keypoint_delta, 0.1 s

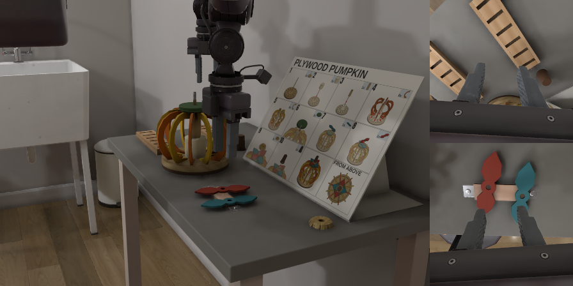R 20 276 922, -1 100 1, 52 1 -85, 39. L -21 203 1404, 0 100 0, 96 0 -28, 40. Base. Camera 1146, 0 28 96, 100 0 0

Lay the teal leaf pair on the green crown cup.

R510537466508499505492500497 L500500499 B500500500
